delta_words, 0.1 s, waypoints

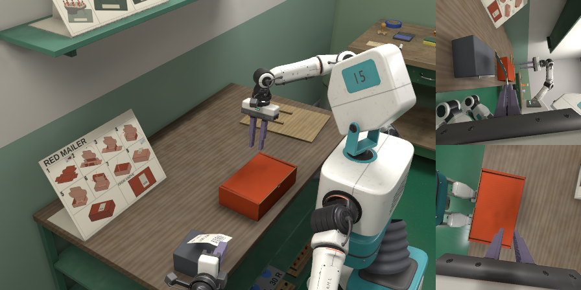R 139 945 1445, -6 99 -12, -84 1 54, 27. L 10 958 938, 26 21 94, 5 -98 20, 0. Base. Camera 1106, 0 55 84, 100 0 0

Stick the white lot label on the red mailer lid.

R right 0 tipaway 0 L right 13 away 32 tipaway 0 close 1 B500500500
